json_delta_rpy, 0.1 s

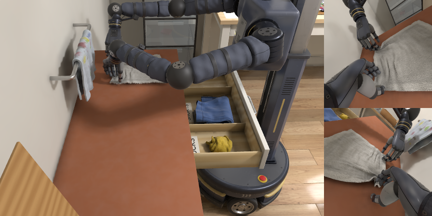R 666 -136 774, 0 0 -100, 0 100 0, 37, tips 15 21 125, 21 73 125, 4 73 126, -13 73 121, -28 74 109. L 642 45 775, 0 0 -100, -44 90 0, 36, tips 15 -21 124, 21 -72 125, 4 -73 125, -12 -73 122, -27 -75 109. Base. Camera 406 1213 1550, 2 -77 -63, -100 -3 0

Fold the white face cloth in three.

{"right": {"position": {"x": 0.0, "y": -1.0, "z": 0.0}, "grip": 0.36}, "left": {"position": {"x": 0.1, "y": 1.0, "z": 0.9}}}
